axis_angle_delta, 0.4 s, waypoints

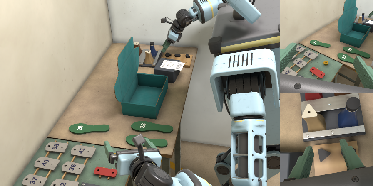R 460 -458 95, 52 5 -85, 12 -99 2, 51. L 347 468 284, 59 -77 -25, -80 -54 -26, 110. Base. Camera 82 1049 934, 28 -76 -59, -95 -29 -8

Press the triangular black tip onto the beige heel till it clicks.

right position: -1.8 1.3 -2.3; rotation: 0.68 0.16 -0.71 0.6; gripper: 5.4
left position: 0.0 0.0 0.0
